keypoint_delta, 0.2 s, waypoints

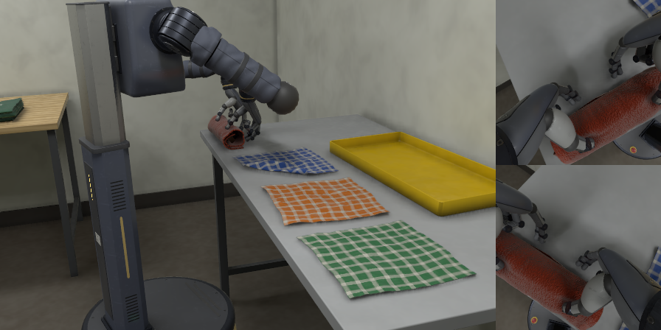R -52 482 1820, -61 79 4, 75 56 34, 74, tips 16 2 124, 24 91 126, 6 91 125, -10 41 63, -21 39 58. L -91 483 1943, -47 80 -38, -82 -55 -15, 75, tips 15 0 124, 24 -91 125, 6 -91 126, -10 -40 66, -21 -39 59. Base. Camera 530, -1 32 95, 100 4 0

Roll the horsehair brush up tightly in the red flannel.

R513501504497498498504503501t499498500i500500500m500500500r500500502l500500501 L512500503512508502489492498t499497500i500499501m500500500r500500500l500500500 B500500500
